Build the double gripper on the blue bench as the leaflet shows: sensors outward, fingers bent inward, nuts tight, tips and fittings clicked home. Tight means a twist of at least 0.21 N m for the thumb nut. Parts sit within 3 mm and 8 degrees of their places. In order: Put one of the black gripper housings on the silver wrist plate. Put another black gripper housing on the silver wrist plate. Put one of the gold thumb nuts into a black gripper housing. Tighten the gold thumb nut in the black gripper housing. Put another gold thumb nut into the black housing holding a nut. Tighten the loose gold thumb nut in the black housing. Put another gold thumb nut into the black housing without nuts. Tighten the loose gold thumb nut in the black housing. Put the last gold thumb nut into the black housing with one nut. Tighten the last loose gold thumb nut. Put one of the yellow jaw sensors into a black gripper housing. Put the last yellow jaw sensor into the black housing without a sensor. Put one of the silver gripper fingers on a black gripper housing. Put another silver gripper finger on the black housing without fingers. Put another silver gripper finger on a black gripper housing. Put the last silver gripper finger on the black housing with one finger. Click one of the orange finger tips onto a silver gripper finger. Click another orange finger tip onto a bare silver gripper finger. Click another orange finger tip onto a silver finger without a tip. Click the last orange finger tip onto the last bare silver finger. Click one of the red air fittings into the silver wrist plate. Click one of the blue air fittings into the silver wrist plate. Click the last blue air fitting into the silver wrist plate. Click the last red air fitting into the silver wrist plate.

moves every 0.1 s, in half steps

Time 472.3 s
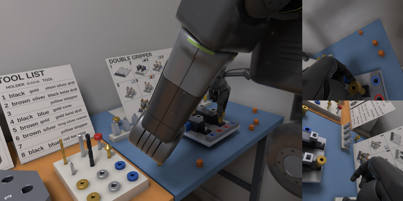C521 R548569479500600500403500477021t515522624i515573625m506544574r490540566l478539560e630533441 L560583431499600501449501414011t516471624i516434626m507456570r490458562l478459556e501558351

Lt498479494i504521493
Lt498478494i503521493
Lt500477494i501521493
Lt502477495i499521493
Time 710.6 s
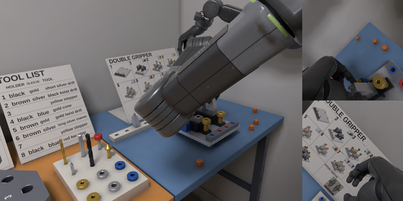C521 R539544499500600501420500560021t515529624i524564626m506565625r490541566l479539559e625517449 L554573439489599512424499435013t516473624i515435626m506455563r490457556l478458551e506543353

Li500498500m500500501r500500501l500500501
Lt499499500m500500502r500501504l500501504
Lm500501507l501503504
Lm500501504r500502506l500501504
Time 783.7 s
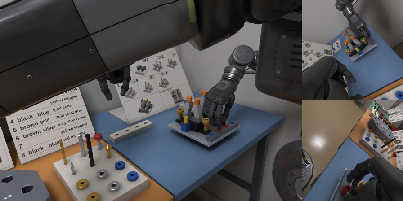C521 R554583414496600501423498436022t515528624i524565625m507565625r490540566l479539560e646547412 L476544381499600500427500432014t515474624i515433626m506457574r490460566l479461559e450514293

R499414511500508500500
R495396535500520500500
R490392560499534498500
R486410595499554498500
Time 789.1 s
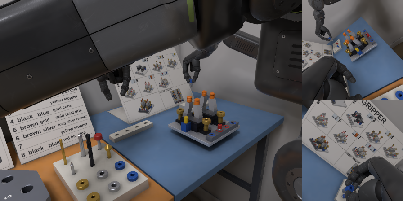C521 R541563474500600501431499573006t515535624i524556625m506555626r490541557l478541552e623541422 L476544381500600500427500432014t515474624i515433626m506457574r490460566l479461559e450514293

R512446370497464500500e540506492
R514454366497464500500r500502499
R513464362497462500500
R511476360497462500500
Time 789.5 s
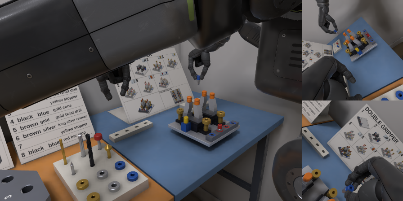C521 R543554452500600501418499557006t515535624i524556625m506555626r490542556l478542551e631543420 L476544381500600500427500432014t515474624i515433626m506457574r490460566l479461559e450514293

R512494358499460498500
R513512359500460500500
R512540368498464501500
R509566383497468500500
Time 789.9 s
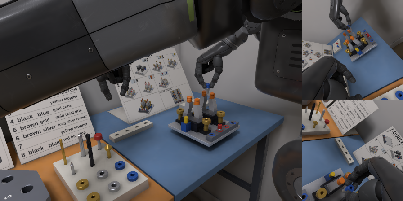C521 R545556421500600501405499531006t515535624i524556625m506555626r490543556l478542551e635548414 L476544381500600500427500432014t515474624i515433626m506457574r490460566l479461559e450514293

R508592410497476500500t501515495i498493497m499492496
R507604437497482500500t501513496m499493497
R506596466
R503576485500496500500t501512496i498494498
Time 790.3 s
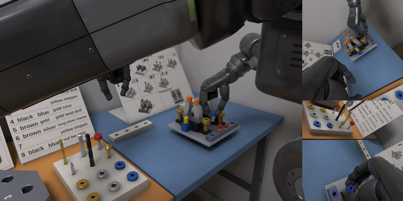C521 R546572408500600500402500519006t515535624i524556625m506555626r490543556l478542551e643554404 L476544381500600500427500432014t515474624i515433626m506457574r490460566l479461559e450514293

R502552496
R503532500
R503514500t500512496
hold
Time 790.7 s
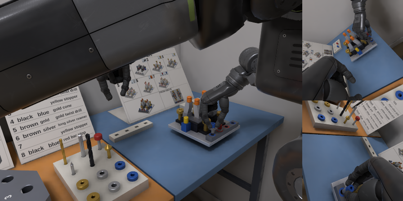C521 R546582407500600500402500518006t515535624i523556625m505555626r490543556l478542551e645555401 L476544381499600500427500432014t515474624i515433626m506457574r490460566l479461559e450514293

hold
hold
R503500503500500503500
R503502503502500506500
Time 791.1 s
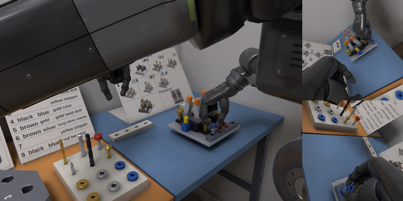C521 R546582407500600500402500518006t515534624i523556625m505555626r490543556l478542551e645555401 L476544381499600500427500432014t515474624i515433626m506457574r490460566l479461559e450514293

R504506505
R501508502503500503500
R501510502
R502510499
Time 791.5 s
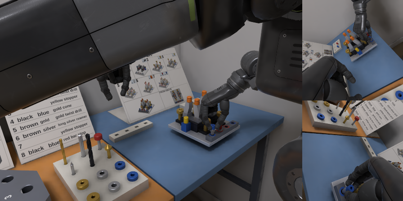C521 R546584407498600502402497518006t515534624i523556625m505555626r490543556l478542551e647555400 L476544381499600500427500432014t515474624i515433626m506457574r490460566l479461559e450514293

R503510500
R503510500
R501510502
R500508500
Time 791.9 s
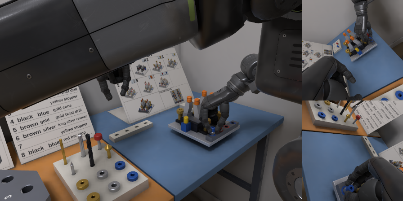C521 R546586407498600502402497518006t515534624i523556625m505555626r490543556l478542551e647556399 L476544381499600500427500432014t515474624i515433626m506457574r490460566l479461559e450514293

R500508500
R503508500
R503510500t500513496
Rt500516495i499492497
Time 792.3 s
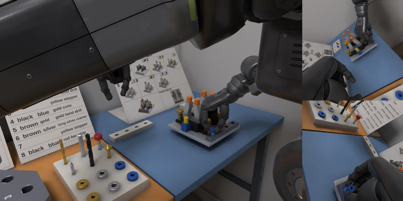C521 R546587407497600502402497518006t515534624i523556625m505555626r490543556l478542551e648556399 L476544381499600500427500432014t515474624i515433626m506457574r490460566l479461559e450514293

Rt500517494m500492496
Rt501518494i499492497
Ri498492497
hold
R501504502
R501500502t500514496i499494498m500494498
Rt500505499i500498499m500498499
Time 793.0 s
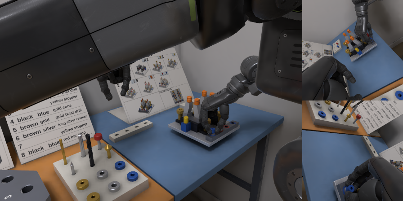C521 R546587407497600502402497518006t514534624i523555625m506555626r490543556l478542551e647556399 L476544381499600500427500432014t515474624i515433626m506457574r490460566l479461559e450514293

Rt500499500i500501500m500501500
Rt500499500i500501500
Rt500499500i500502500m500502500
Rt500498500i500502500m500503500
R503500500t500496500i500504500m500505500
hold
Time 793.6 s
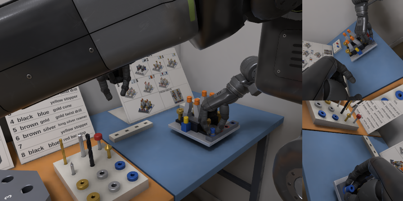C521 R546588407498600502402497518014t515530624i524559625m506559626r490543556l478542551e647556399 L476544381499600500427500432014t515474624i515433626m506457574r490460566l479461559e450514293

Rt500499500i500504500m500505500r500499504l500499503
Rt500502500m500503500
Rr500498507l501498506
Rr500500504l500499503
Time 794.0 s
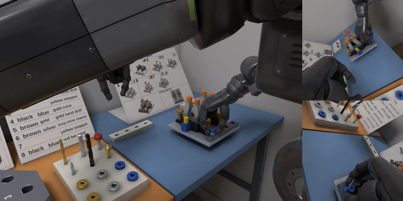C521 R546588407498600502402497518018t515530625i524563625m506563626r490541561l478540555e648556399 L476544381499600500427500432014t515474624i515433626m506457574r490460566l479461559e450514293

Rr500501503l500500503
Rr500500502l500500502
hold
hold
R503480500t500498500i500502500m501502500r500499501l501500501
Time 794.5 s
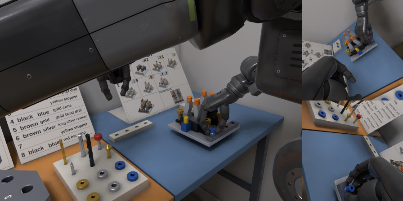C521 R546588407498600502402497518018t515531625i524563625m506563626r490541564l478540558e648556399 L476544381499600500427500432014t515474624i515433626m506457574r490460566l479461559e450514293

R501458502
R501430504i500502500r500499501
R502412512l500499501
R501394533500504500500
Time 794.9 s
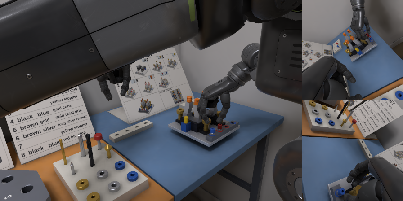C521 R546576408497600502402497519021t514529625i524565625m507565626r490540566l479539559e645554403 L476544381499600500427500432014t515474624i515433626m506457574r490460566l479461559e450514293

R500390560500508500500
R501406592499510498500
R502432618499512498500
R503466635499516498500
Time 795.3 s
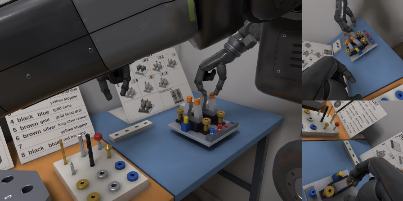C521 R546559421498600502403498523021t514529624i524565625m507565626r490540566l478539560e640547415 L476544381499600500427500432014t515474624i515433626m506457574r490460566l479461559e450514293

R503494641497518500500
R503518641497516500500
R502532636500516500500
R502546634502516499500
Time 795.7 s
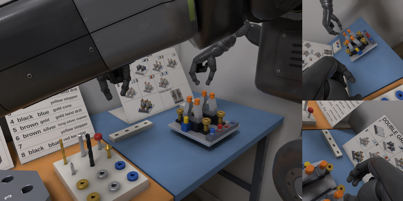C521 R546560451499600500406499535021t514529624i524565625m507565626r490540566l478539560e637541420 L476544381499600500427499432014t515474624i515433626m506457574r490460566l479461559e450514293

R502558631502516499500
R501568627502514499500
R500574619501514502500
R501584611501514502500
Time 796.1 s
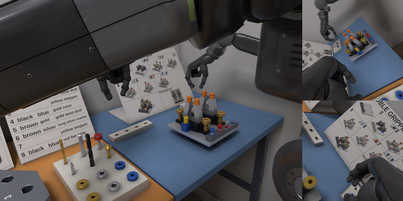C521 R546572476500600499410500544021t514529624i524565625m507565626r490540566l478539560e630539423 L476544381499600500427499432014t515474624i515433626m506457574r490460566l479461559e450514293

R501586595503512500500
R502584568503508500500
R501568538503506500500
R501550517
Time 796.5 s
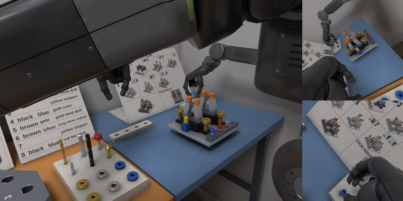C521 R546588491499600499413500550021t514529624i524565625m507565626r490540566l478539560e621538424 L476544381499600500427499432014t515474624i515433626m506457574r490460566l479461559e450514293

R501532504
R502516499
hold
hold
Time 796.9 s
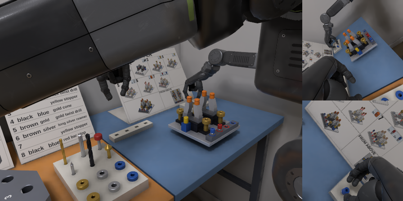C521 R545592492499600500414500550021t514529624i524565625m507565626r490540566l478539560e619538424 L476544381499600500427499432014t515474624i515433626m506457574r490460566l479461559e450514293

hold
R504506499502500499500
R504512499
R504520499
R503520500
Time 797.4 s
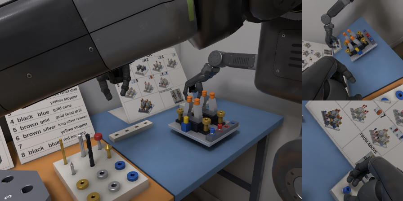C521 R546594492500600500414500550021t514529624i524565625m507565626r490540566l478539560e618539423 L476544381499600500427499432014t515474624i515433626m506457574r490460566l479461559e450514293

R503518500
R503512500
hold
hold
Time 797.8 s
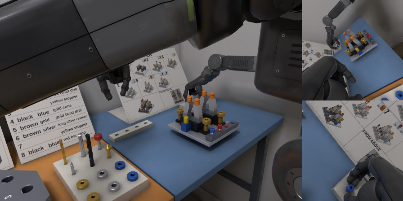C521 R546598492500600500414500550021t514529624i524565625m507565626r490540566l478539560e617539423 L476544381499600500427500432014t515474624i515433626m506457574r490460566l479461559e450514293

hold
Rt501506500i500496500m500494500
hold
Ri500496500m500494500
Rt500505500i500495500m500494500
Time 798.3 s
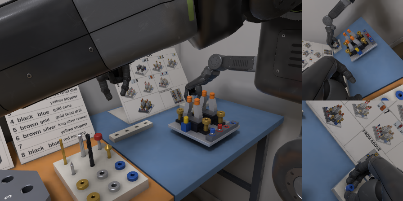C521 R546598492500600500414500550012t515534625i524561625m507560626r490540566l478539560e617539423 L476544381499600500427500432014t515474624i515433626m506457574r490460566l479461559e450514293

Rt500501500m500496500
Rt500500499i500495500m499499499
Rt500505498i500499499m499496498
Rt501514496i499497498m499493497r500501498l500501498
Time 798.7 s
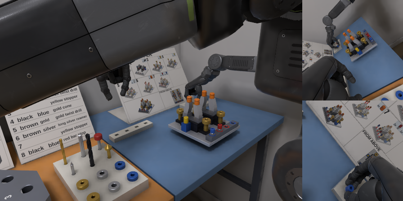C521 R546598492500600500414500550009t515533624i524558626m506558626r490540566l478539560e617539423 L476544381499600500427500432014t515474624i515433626m506457574r490460566l479461559e450514293

Rt501517495i499496498m500492497r500500497l501500497
Rt501515496i499494498r500500497l501501497
Rt501513496r500500497l501501497
R502494499i498492498r500500497
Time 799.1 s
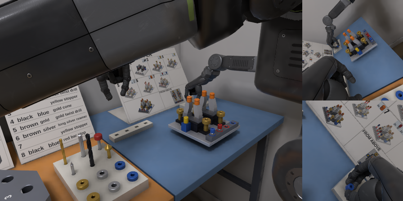C521 R546598492500600500414500550006t516537624i524559625m507557626r490540562l479540556e618539423 L476544381499600500427500432014t515474624i515433626m506457574r490460566l479461559e450514293

R502474499r500500497l500500498
R502450496500498500500t501514495i498492497m499492496r500500497l500500498
R507422489500494500500l500500498
R511408475500486500500r500501497l500501498
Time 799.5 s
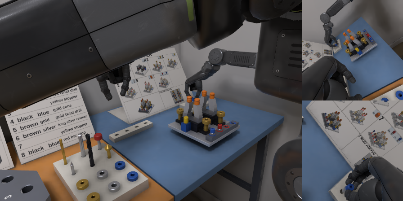C521 R546589491500600500413500549006t516537624i524559625m506556625r490540559l479540554e621538424 L476544381500600500427500432014t515474624i515433626m506457574r490460566l479461559e450514293

R520400452500474500500t501516494i498492497l500501498
R528398427500462500500t501517494i498491497m500491496
R539408406498450501500t501518493i498490496r500501499l500501499
R541420390497442500500
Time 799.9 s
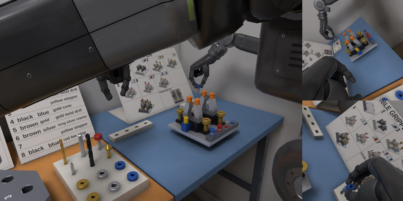C521 R550572481500600502405500533006t516537624i524559625m506556625r490541557l478541552e632537425 L476544381500600500427500432014t515474624i515433626m506457574r490460566l479461559e450514293

R545436382497436500500r499502499
R544448378497434500500
R547466372497430500500
R549482368497428500500
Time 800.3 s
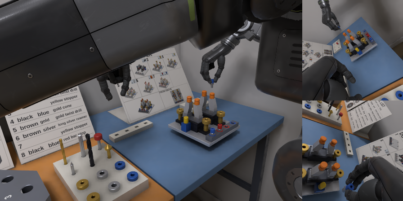C521 R559560455500600501401500485006t515537624i524559625m506556626r490543556l478542551e644536423 L476544381500600500427499432014t515474624i515433626m506457574r490460566l479461559e450514293

R549510371497430500500
R545536379497434500500
R538568401497446500500
R528588425497458500500
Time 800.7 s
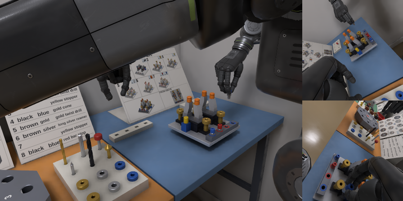C521 R568566433500600501417500445006t515537624i524559625m506556626r490543556l478542551e653538417 L476544381499600500427500432014t515474624i515433626m506457574r490460566l479461559e450514293

R517588455497476500500
R509572480500488500500
R503550495
R502532499
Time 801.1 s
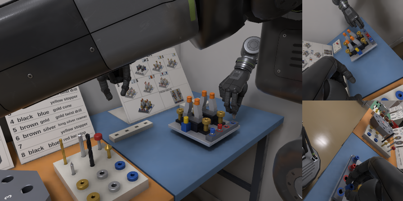C521 R570580427500600501424500436006t515537624i524559625m506556626r490543556l478542551e655543413 L476544381499600500427500432014t515474624i515433626m506457574r490460566l479461559e450514293

hold
R502504499
hold
hold
R501500502497500503500
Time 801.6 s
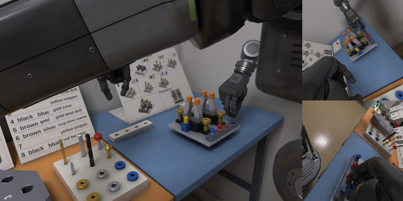C521 R570583427500600501424500436006t515537624i524559625m506556626r490543556l478542551e655543412 L476544381499600500427499432014t515474624i515433626m506457574r490460566l479461559e450514293

R503504503495500507500
R501506504496500508500
R503508503
R500508500500500503500
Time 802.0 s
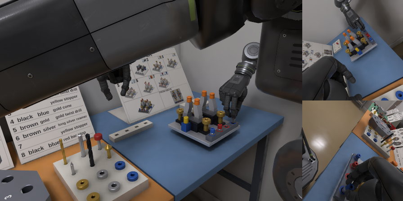C521 R570584427496600499424496436006t515537624i524559625m506556626r490543556l478542551e655544411 L476544381499600500427499432014t515474624i515433626m506457574r490460566l479461559e450514293

R502510499
R502510499t500517493
R502510499
R502510499
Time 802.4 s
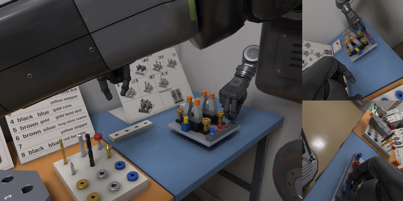C521 R569586427495600498424495436006t515537624i524558625m506556626r490543556l478542551e655544410 L476544381499600500427499432014t515474624i515433626m506457574r490460566l479461559e450514293

R502510499
R503508500
R503510500
R503510500
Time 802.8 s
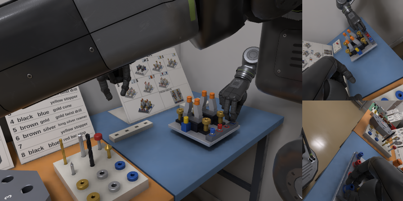C521 R569588427495600499424495436005t514537624i524558625m506556625r490543556l478542551e655545410 L476544381499600500427500432014t515474624i515433626m506457574r490460566l479461559e450514293

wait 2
R503504500
R503502500t501513496i499493498m500494498
R503500500t500505499i499498499m500498499
Rt500499500i500501500m500501500
Rt500499500i500501500
Rt500498500i500502500m500501500
Rt500498500i500502500m500502500
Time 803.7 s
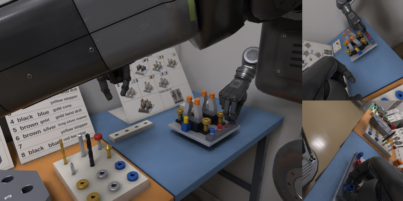C521 R570588427495600499424495436010t514534624i524561625m507558626r490543556l478542551e655545410 L476544381499600500427500432014t515474624i515433626m506457574r490460566l479461559e450514293

Rt500497500i500503500m500503500
Rm500503500
Ri500501500
Ri500498500
R500498500i500499500m500502500r500498504l501498503
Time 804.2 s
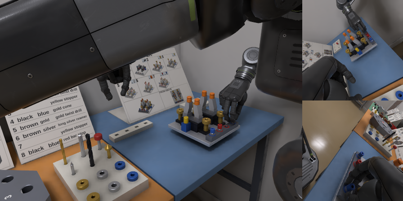C521 R570588427495600499424496436015t514532624i524562625m507562626r490543556l478542551e655545410 L476544381499600500427499432014t515474624i515433626m506457574r490460566l479461559e450514293

Rt501499500r500499504l500499503
Ri500501500r500498507l500498505
Rl500499503
Rr500500503
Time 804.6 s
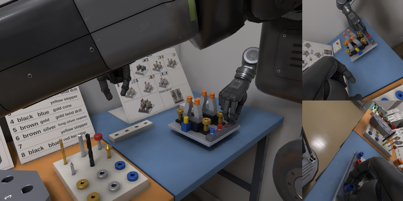C521 R570588427495600499424496436017t515531624i524563625m507563626r490540563l478539557e655545410 L476544381499600500427499432014t515474624i515433626m506457574r490460566l479461559e450514293

Ri500501500r500500502l501500502
R502488499t500497500i500503500m500502499r500500502
R502470499
R501444502500502500500t500498500m500502500r500500501l500500502
R501420507500504500500r500500501
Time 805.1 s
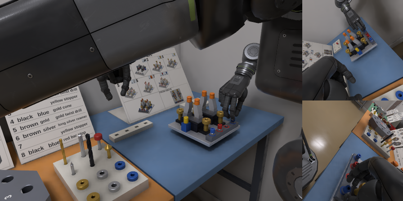C521 R570583427495600499423496436022t515528624i524565625m507565625r490540565l479539559e656543411 L476544381499600500427499432014t515474624i515433626m506457574r490460566l479461559e450514293

R497404521500512500500
R493392542500522500500
R486404571499540498500
R481436602500558497500
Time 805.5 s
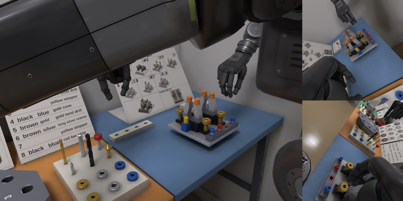C521 R568565432495600499417496444022t515528624i524565625m507566625r490540566l478539560e655538417 L476544381499600500427499432014t515474624i515433626m506457574r490460566l479461559e450514293

R474474625500570497500
R474508631499574498500
R473534634499576498500
R475552630500574497500
